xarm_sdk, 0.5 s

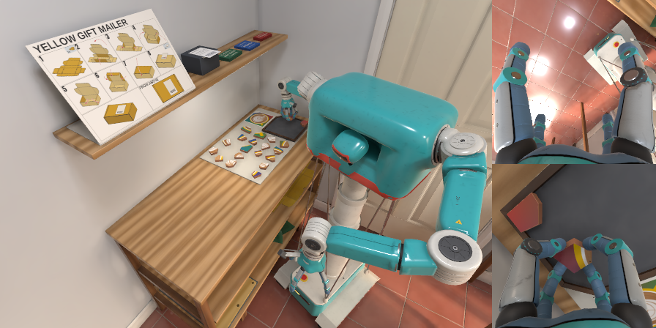R -246 -615 883, -6 20 -98, 46 -86 -21, 34, tips 0 -23 123, 24 0 123, 0 24 123, -22 0 123. L 461 139 952, 0 0 -100, 0 -100 0, 126, tips 0 73 123, 73 0 123, 0 -73 123, -73 0 123. Base. Camera 851 364 1797, -45 -60 -66, -77 63 -5
right.set_servo_cartesian([-245.8, -614.5, 882.6, -168.1, -2.4, 27.6])
right.set_gripper_position(228)
right.move_thumb(0.0, -22.8, 122.9)
right.move_index(23.7, 0.0, 122.8)
right.move_middle(0.0, 24.4, 122.9)
right.move_ring(-22.1, 0.0, 123.1)
left.set_servo_cartesian([461.3, 139.1, 952.0, -180.0, 0.1, 0.0])
left.set_gripper_position(850)
left.move_thumb(0.0, 72.7, 123.1)
left.move_index(72.8, 0.0, 123.1)
left.move_middle(0.0, -72.8, 123.1)
left.move_ring(-72.8, 0.0, 123.1)
base.move(0.0, 0.0, 0.0)

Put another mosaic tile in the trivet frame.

right.set_servo_cartesian([-301.9, -586.6, 873.0, -166.0, -0.7, 19.7])
right.set_gripper_position(130)
right.move_thumb(0.0, -6.8, 115.3)
right.move_index(1.6, 0.0, 111.5)
right.move_middle(0.0, 0.8, 111.2)
right.move_ring(0.4, 0.0, 110.6)
left.set_servo_cartesian([461.4, 139.1, 952.0, -180.0, 0.1, 0.0])
